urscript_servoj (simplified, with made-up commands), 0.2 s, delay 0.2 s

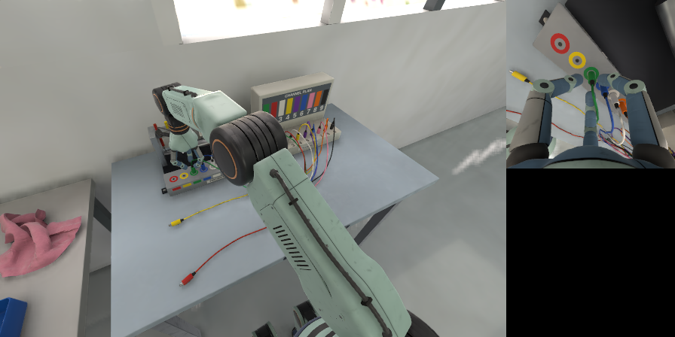R joints -14 47 49 -2 75 87, 622 164 99, 0 1 -100, 30 -95 -1, 26, tips 0 -22 146, 18 10 146, -18 10 146. Torso joints 233. Base. Camera 47 177 631, 62 -29 -73, -42 -91 0
servoj([-0.2527, 0.8180, 0.8518, -0.0325, 1.3060, 1.5247])
rq_move(208)
set_thumb([0.000, -0.022, 0.146])
set_index([0.018, 0.010, 0.146])
set_middle([-0.018, 0.010, 0.146])
set_torso([0.233])
set_base([0.000, 0.000, 0.0000])

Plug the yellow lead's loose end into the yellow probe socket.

servoj([-0.2825, 0.7249, 0.9597, 0.0937, 1.2922, 1.5461])
rq_move(215)
set_thumb([0.000, -0.019, 0.146])
set_index([0.015, 0.008, 0.145])
set_middle([-0.015, 0.009, 0.145])
set_base([0.000, 0.000, -0.0001])
